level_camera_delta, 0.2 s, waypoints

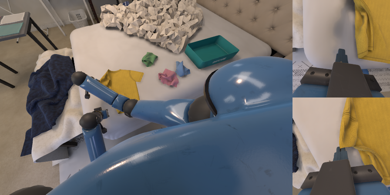R -369 614 423, -8 92 39, 99 1 16, 3. L -286 635 225, -13 87 48, 97 0 26, 0. Base. Camera 691, 0 88 48, 100 0 0

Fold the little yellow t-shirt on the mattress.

R525495515497508505499 L500500501500500501501 B499500500
